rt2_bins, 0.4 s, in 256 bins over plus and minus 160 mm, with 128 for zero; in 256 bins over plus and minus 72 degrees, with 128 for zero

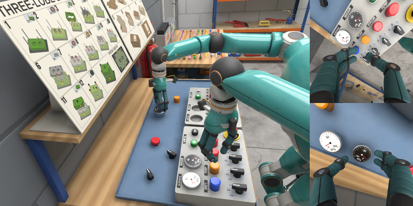R 647 -39 882, 6 2 -100, -50 87 -1, 62, tips 0 -40 146, 12 39 147, -12 38 147. L 410 339 988, 0 0 -100, -79 -62 0, 21, tips 0 20 145, 12 -18 147, -12 -19 147. Base. Camera 460 786 1435, 20 -82 -54, -98 -19 -8

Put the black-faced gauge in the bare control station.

0 129 128 128 128 128 128 129 128 128 128 128 128 128 128 128 128 128 128 128 128 128 128 212 128 128 128 128 128 128 128 128 128 128 128 128
